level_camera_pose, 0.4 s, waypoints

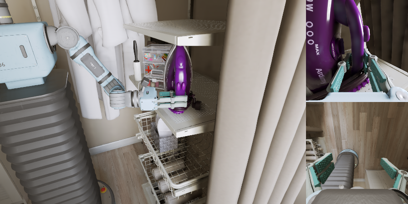R -581 321 176, 0 100 0, -93 0 -36, 120. L 88 289 583, 100 0 -3, -3 18 -98, 30. Camera 348, -2 46 89, 100 5 0
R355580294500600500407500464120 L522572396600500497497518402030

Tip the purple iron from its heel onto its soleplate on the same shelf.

L522569396600499497497512401000
